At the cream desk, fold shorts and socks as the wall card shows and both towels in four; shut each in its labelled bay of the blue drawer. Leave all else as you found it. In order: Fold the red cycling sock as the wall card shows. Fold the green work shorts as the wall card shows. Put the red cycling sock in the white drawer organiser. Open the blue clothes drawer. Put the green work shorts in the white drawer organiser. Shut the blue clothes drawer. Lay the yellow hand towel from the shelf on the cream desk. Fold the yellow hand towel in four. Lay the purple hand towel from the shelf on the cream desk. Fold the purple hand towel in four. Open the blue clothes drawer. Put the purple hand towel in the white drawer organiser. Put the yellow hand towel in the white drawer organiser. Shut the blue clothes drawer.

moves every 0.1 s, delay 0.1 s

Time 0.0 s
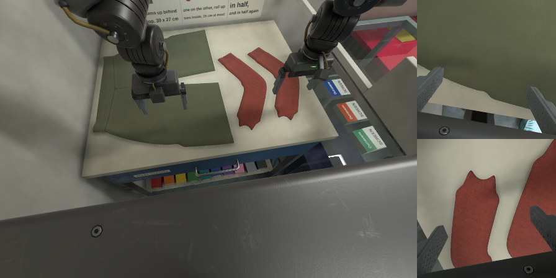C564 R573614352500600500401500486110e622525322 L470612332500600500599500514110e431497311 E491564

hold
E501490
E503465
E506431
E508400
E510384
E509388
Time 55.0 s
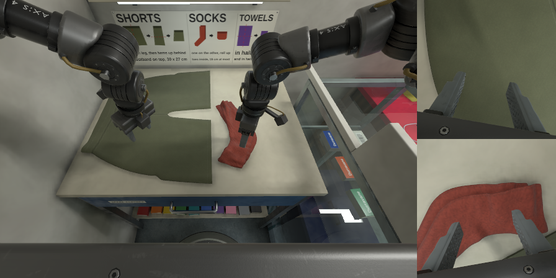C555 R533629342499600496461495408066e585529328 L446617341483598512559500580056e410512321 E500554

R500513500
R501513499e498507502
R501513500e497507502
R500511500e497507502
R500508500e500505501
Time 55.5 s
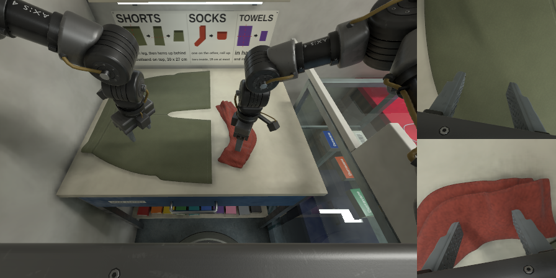C555 R533636342499600495460495408066e583534329 L446617341483598512559500580056e410513321 E500554

hold
hold
hold
hold
hold
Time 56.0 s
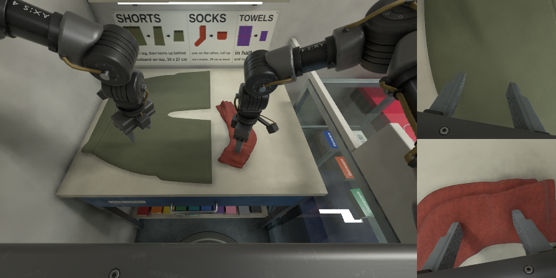C555 R533637342499600496460495408066e583534329 L446617341483598512559500580056e410513321 E500554

hold
R500502499
R500503499
R500503500
R500503500
R500503500
R500503500
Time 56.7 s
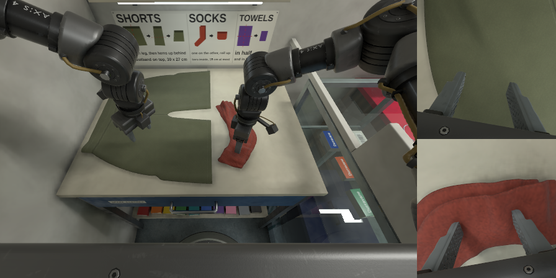C555 R533638342499600496460495408066e583535329 L446617341483598512559500580056e410513321 E500554

R500502500
R500503500
R500503500
R500503500
hold
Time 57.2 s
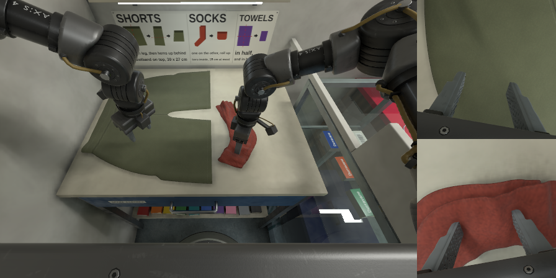C555 R533639342499600496460496408066e583536330 L446617341483598512559500580056e410513322 E500554

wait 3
R500502499500500500490
R500502499500500500490
R500503500500500500490
R501503500500500500490
R501502500500500500490
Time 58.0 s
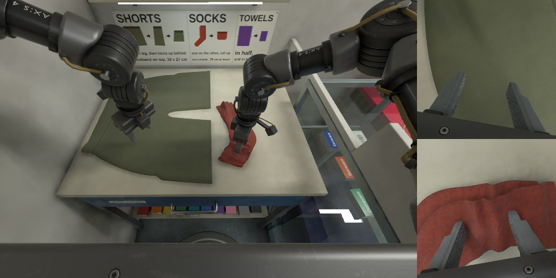C555 R533639342499600496460496408055e583536330 L446617341483598512559500580056e410513322 E500554

R500502500500500500490
R500503500500500500490
R500503500500500500490
R501503500500500500490
R501502500500500500490
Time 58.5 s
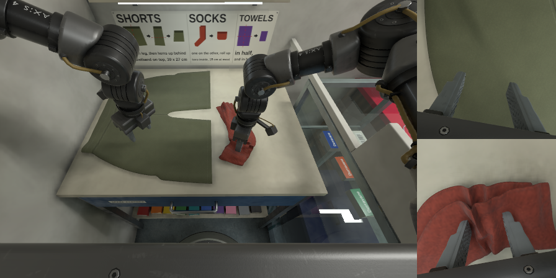C555 R533639342498600496460495408037e583536330 L446617341483598512559500580056e410513322 E500554

R501503500500500500490
R501503500500500500490
R501503500500500500490
R501502500500500499490
R501503500500500499490
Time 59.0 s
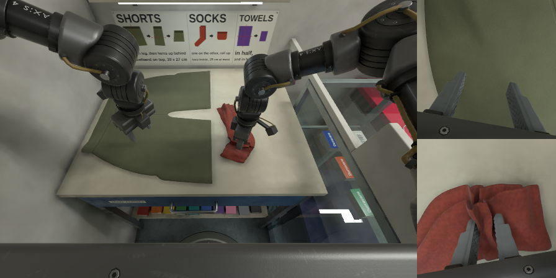C555 R533639342498600495461495408018e583536330 L446617341483598512559500580056e410513322 E500554

R501503501501500500491
R500503500501500500494
R501503500500500500494
R501503500500500500495
hold
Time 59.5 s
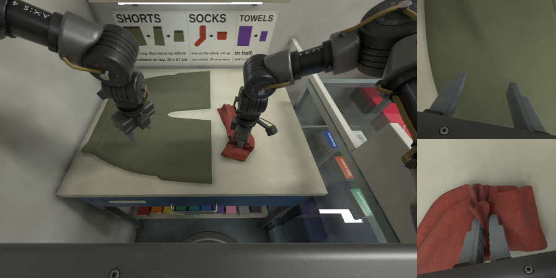C555 R533639342498600496461495408009e584536330 L446617341483598512559500580056e410513322 E500554

hold
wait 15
R501495501504500498500
R501489502508500496500
R501485503511500495500
R501484503512500495500
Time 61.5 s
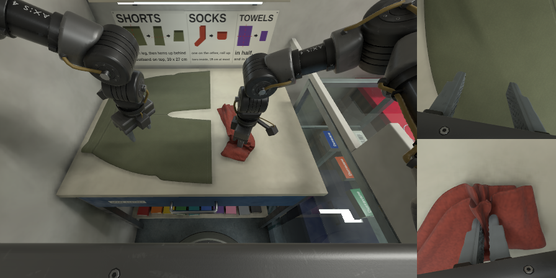C555 R533636343502600505460505408008e582533329 L446617341483598512559500580056e410513321 E500554

R502484503512500495500
R502484505512500495500
R503484507513500494500
R503483508514500493500
R504483509515500493500
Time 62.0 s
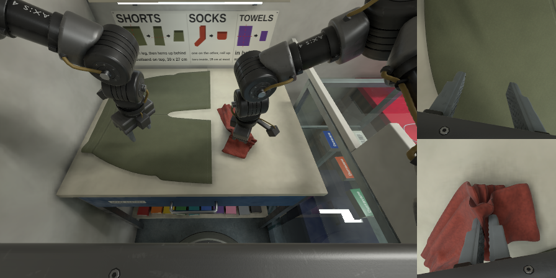C555 R534628345511597524462526411008e575525328 L446617341483598512559500580056e410513321 E500554

R504483510516500493500
R505485511516500494500e474487496
R505486510515500494500
R503491507510500495500
hold
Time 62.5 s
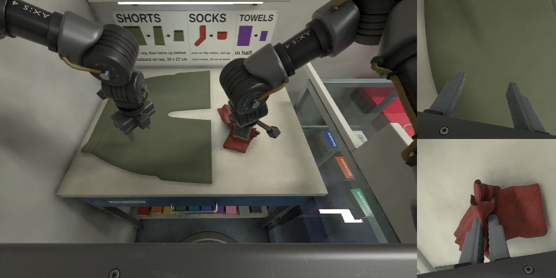C555 R537620350521585548466553422008e564519327 L446617341483598512559500580056e410512321 E500554

hold
hold
R501500499
hold
hold
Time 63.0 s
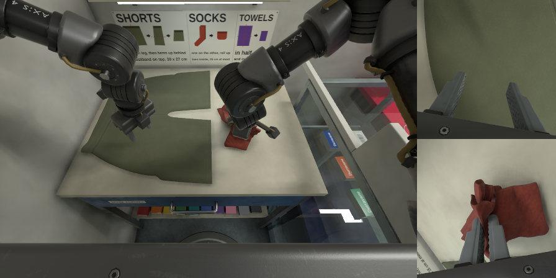C555 R537620350522585549467553422008e563519327 L446617341483598512559500580056e410512321 E500554

hold
R497500493495500503500
R493500485489500505500
R492500480486500507500
R492502480487500507500
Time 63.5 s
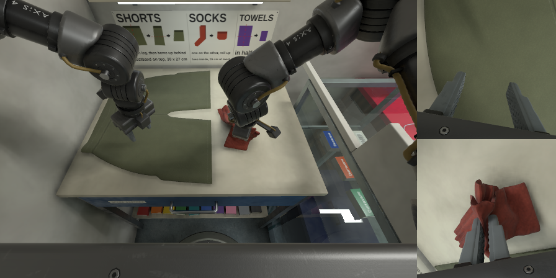C555 R534620345516592536463539416008e568518326 L446617341483598512559500580056e410513321 E500554

R493504483489500506500
R494505486490499504500
R494505488491500503500
R495506488492500503500
R496508489492500503500
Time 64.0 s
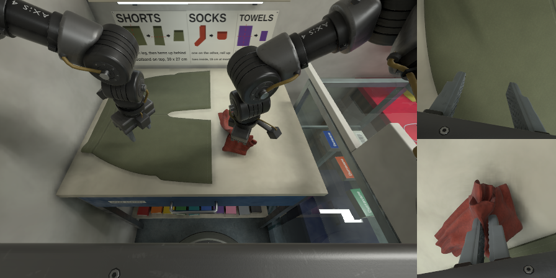C555 R531623338509597522461523411008e574521327 L446617341483598512559500580056e410513321 E500554

R497510491492500504500
R498512496493500504500
R500513501494500503500
R502512504494500502500
R502511505494500502500e508510502
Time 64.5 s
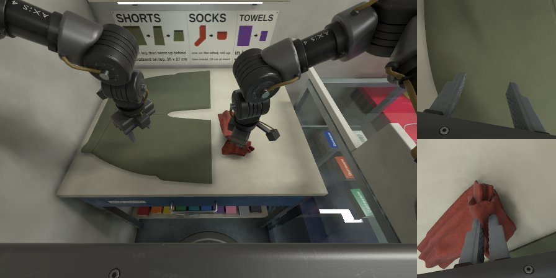C555 R531629337504599510460511409008e579527328 L446617341483598512559500580056e410513321 E500554

R503511506495500503500e508508501
R504511507495500503500
R504510508495500502500
R504509509495500502500
R503509509496500502500
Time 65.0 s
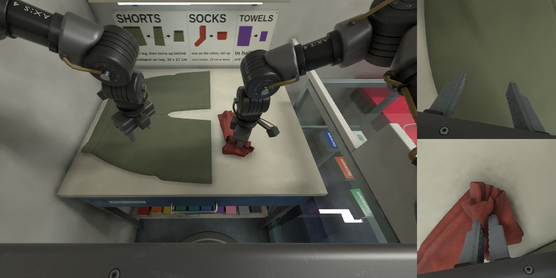C555 R533634341500600502460502408008e583531329 L446617341483598512559500580056e410513321 E500554

R504508510496500502500
R505508510496500502500
R505508510496500502500
R503506507
hold
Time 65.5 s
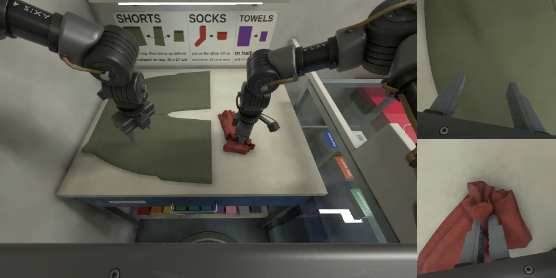C555 R534637345497600496460496408008e585535329 L446617341483598512559500580056e410513322 E500554

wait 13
R500502500
R500501500
hold
hold
hold
hold
R501501500500500499540
R501501500500500499540
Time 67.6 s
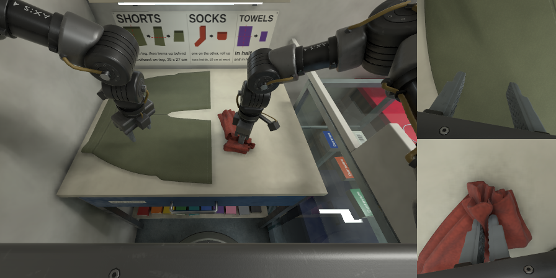C555 R535637345498600496460496408013e585535329 L446617341483598512559500580056e410513322 E500554

R500502500500500500540
R499501500500500500540
R500500500500500500528
hold
hold
